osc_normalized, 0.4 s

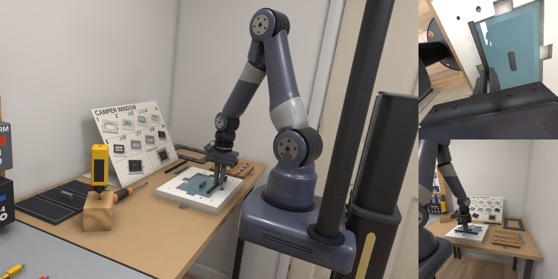R 321 -88 55, 0 3 -100, 100 2 0, 8. Base. Camera -28 899 481, 37 -90 -25, -91 -40 11

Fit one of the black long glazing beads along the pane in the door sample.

[-0.001, 0.000, -0.029, 0.013, 0.000, 0.002, 1.00, 0.000, 0.000, 0.000]
